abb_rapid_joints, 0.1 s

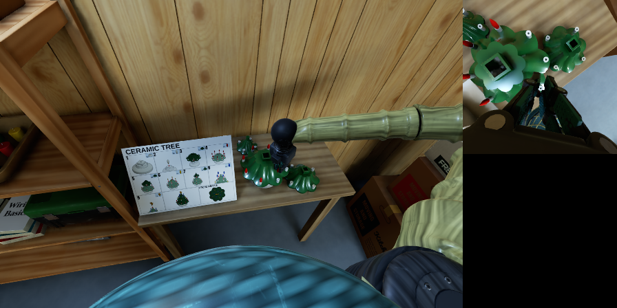R joints 93 73 65 129 65 79 -55, 553 -388 166, 11 -20 -97, -89 -45 -1, 11. Torso joints 742. Base. Head -19 49. Camera 123 -26 847, 62 -21 -76, -32 -95 0
MoveAbsJ [93.4,72.7,64.7,129.0,64.5,79.1,-55.5], vmax, fine, tool0;
g_MoveTo 10.8;
Set_torso [741.8];
Set_base [0.0,0.0,0.0];
Set_head [-18.8,49.3];

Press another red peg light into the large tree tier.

MoveAbsJ [93.3,73.6,64.1,129.7,63.8,79.6,-54.5], vmax, fine, tool0;
g_MoveTo 0.0;
Set_head [-18.6,49.3];
